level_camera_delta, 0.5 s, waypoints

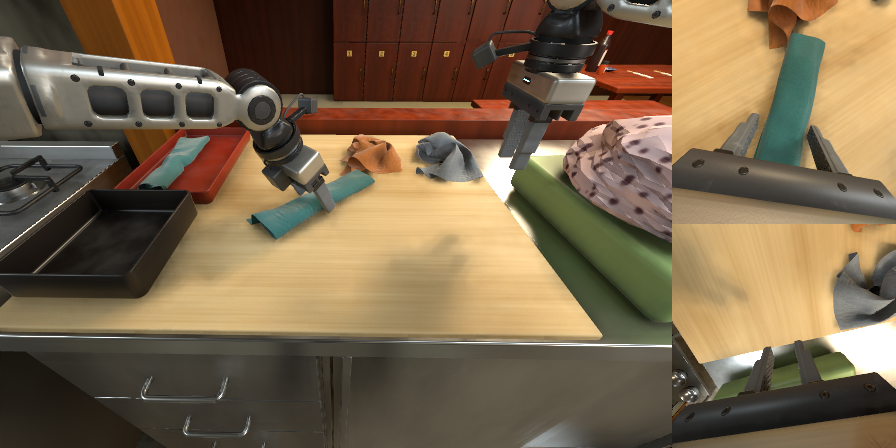R 275 201 406, 0 100 0, 3 0 100, 30. L -40 296 435, 31 90 31, 71 0 -71, 68. Base. Head 0 40. Camera 315, 0 64 77, 100 0 0

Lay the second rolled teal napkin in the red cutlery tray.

R500500500 L500504501500501500493 B500500500
